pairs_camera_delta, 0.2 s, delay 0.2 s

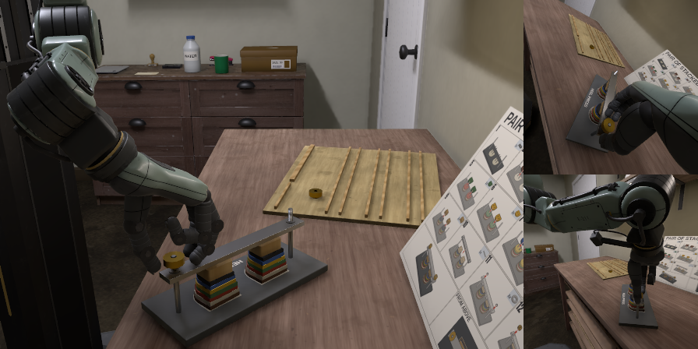R -121 110 698, 3 94 34, 86 -20 47, 38, tips 19 28 148, 31 84 150, 8 84 150, -13 48 79. Base. Camera 452, -2 -94 -35

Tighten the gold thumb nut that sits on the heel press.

position x=+0 y=-1 z=+0 rotation rx=-0.4 ry=-31.4 rz=-10.9 grip=+1 thumb thumb_x=+0 thumb_y=+0 thumb_z=+0 middle middle_x=+0 middle_y=+0 middle_z=+0 ring ring_x=+0 ring_y=+0 ring_z=+0 | base forward=+0 left=+0 turn_left=+0.0
